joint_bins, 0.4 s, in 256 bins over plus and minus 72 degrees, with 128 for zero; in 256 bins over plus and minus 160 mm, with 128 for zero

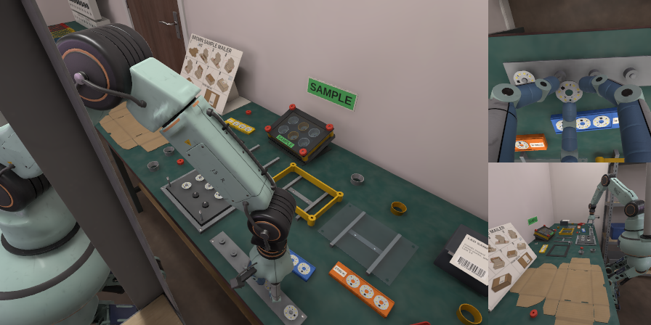R joints 40 37 96 10 39 -118, 379 -349 54, 1 -1 -100, 33 94 -1, 27, tips 0 -22 146, 18 10 146, -19 11 146. Torso joints 227. Base. Camera 204 -607 694, 32 69 -65, 89 -46 -4

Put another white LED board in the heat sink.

115 111 153 127 118 133 22 128 128 128 128 128 128 128 128 128 128 128 128 128
